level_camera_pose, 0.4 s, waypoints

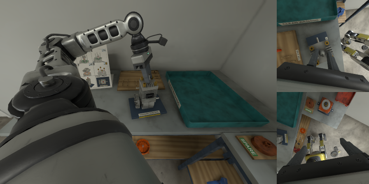R 370 22 -65, 0 100 0, 60 0 -80, 110. L 46 236 358, 30 95 -11, -35 0 -94, 28. Base. Head 53 42. Camera 442, 0 67 74, 100 0 0
R592505234500600500560500420110 L512559339530595489465500406028 B500500500 E500500

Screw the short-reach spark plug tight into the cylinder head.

L511560339509600501517500402028 B501500500
